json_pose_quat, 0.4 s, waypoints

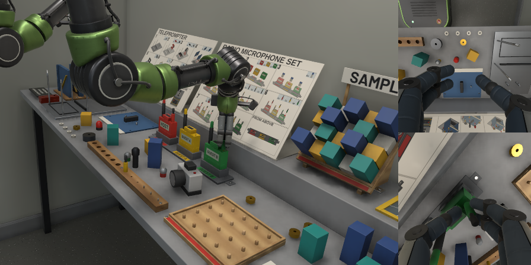R 543 -157 119, -2 -5 -100, -66 -75 5, 10, tips 0 -13 145, 12 16 147, -12 12 146. L 328 398 272, 0 0 -100, 11 99 -1, 31, tips 0 25 145, 12 -23 147, -12 -24 146. Base. Camera -110 -848 501, 59 73 -36, 79 -60 8
{"right": {"position": [0.543, -0.157, 0.119], "rotation": [0.027, 0.934, -0.356, 0.001], "gripper": 0.010, "thumb": [0.000, -0.013, 0.145], "index": [0.012, 0.016, 0.147], "middle": [-0.012, 0.012, 0.146]}, "left": {"position": [0.328, 0.398, 0.272], "rotation": [0.002, -0.053, -0.999, 0.002], "gripper": 0.031, "thumb": [0.000, 0.025, 0.145], "index": [0.012, -0.023, 0.147], "middle": [-0.012, -0.024, 0.146]}, "base": [0.000, 0.000, 0.000]}

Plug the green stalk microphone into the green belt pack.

{"right": {"rotation": [0.028, 0.934, -0.355, 0.002], "gripper": 0.026, "thumb": [0.000, -0.024, 0.145], "index": [0.012, 0.018, 0.147], "middle": [-0.012, 0.018, 0.147]}, "left": {"position": [0.328, 0.399, 0.273], "thumb": [0.000, 0.024, 0.145], "middle": [-0.012, -0.023, 0.146]}}
